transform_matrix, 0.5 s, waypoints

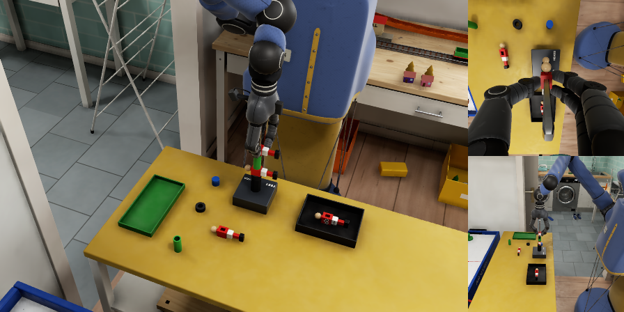R 649 36 197, -1 -1 -100, -100 6 1, 15, tips 0 -19 176, 15 18 178, -15 18 178. Camera 1595 313 1042, -70 -26 -67, -36 93 2
matrix: -0.062 -0.998 -0.012 0.649 -0.998 0.062 -0.012 0.036 0.013 0.011 -1.000 0.197; gripper: 0.015; thumb: 0.000 -0.019 0.176; index: 0.015 0.018 0.178; middle: -0.015 0.018 0.178

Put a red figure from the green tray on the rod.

matrix: -0.062 -0.998 -0.010 0.649 -0.998 0.062 -0.013 0.036 0.013 0.010 -1.000 0.190; gripper: 0.027; thumb: 0.000 -0.026 0.177; index: 0.015 0.025 0.178; middle: -0.015 0.025 0.178
